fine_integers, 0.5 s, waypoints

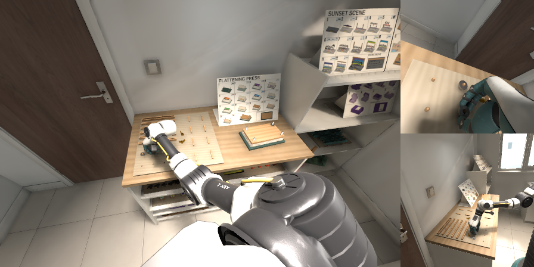R 610 -185 24, 0 0 -100, 82 57 0, 15, tips 15 30 124, 25 61 126, 6 60 125, -10 40 61, -21 40 55. Base. Head -40 46. Camera 56 -55 707, 53 -44 -72, -64 -77 0
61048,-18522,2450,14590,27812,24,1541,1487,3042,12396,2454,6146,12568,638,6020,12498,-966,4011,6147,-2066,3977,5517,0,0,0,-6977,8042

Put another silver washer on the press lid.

60924,-18726,3399,14714,27758,23,31,1664,4379,12005,2286,5340,12322,622,5472,12299,-956,4098,5731,-2099,4077,5148,-3,17,2,-6976,8042
